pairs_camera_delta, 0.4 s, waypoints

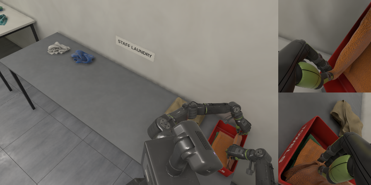R 563 404 1170, 9 56 82, -79 -46 40, 2, tips 12 35 124, 21 52 126, 2 52 127, -13 49 123, -28 49 109. L 691 278 1292, 17 59 79, -63 -55 55, 0, tips 17 -36 125, 21 -52 126, 8 -50 126, -13 -47 122, -28 -49 109. Base. Camera 1235, 6 -67 -74

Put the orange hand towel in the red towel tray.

R: position x=-39 y=+8 z=+49 rotation rx=+0.5 ry=-3.3 rz=+3.5 grip=-2 thumb thumb_x=+7 thumb_y=+34 thumb_z=-16 index index_x=-2 index_y=-20 index_z=-9 middle middle_x=+3 middle_y=-14 middle_z=-7 ring ring_x=+1 ring_y=-2 ring_z=-1 little little_x=+0 little_y=+1 little_z=+0 | L: position x=-40 y=+8 z=+48 rotation rx=+0.9 ry=-11.3 rz=-4.1 thumb thumb_x=+2 thumb_y=-34 thumb_z=-17 index index_x=-2 index_y=+20 index_z=-9 middle middle_x=-3 middle_y=+10 middle_z=-5 ring ring_x=+0 ring_y=+0 ring_z=+0 little little_x=+0 little_y=-1 little_z=+0 | base forward=+0 left=+0 turn_left=+0.0
